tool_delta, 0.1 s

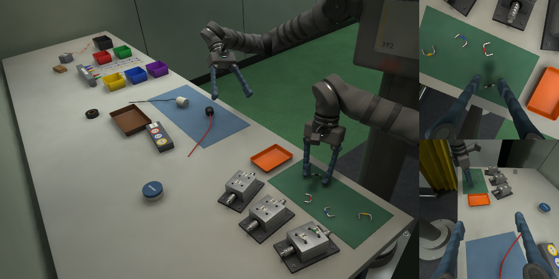R 22 506 938, 19 61 -77, -86 -27 -43, 124. L 243 645 653, -10 98 -17, -74 4 67, 43. Camera 667, -7 59 80, 99 11 0

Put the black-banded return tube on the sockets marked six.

R500500500 L501499499505506459500
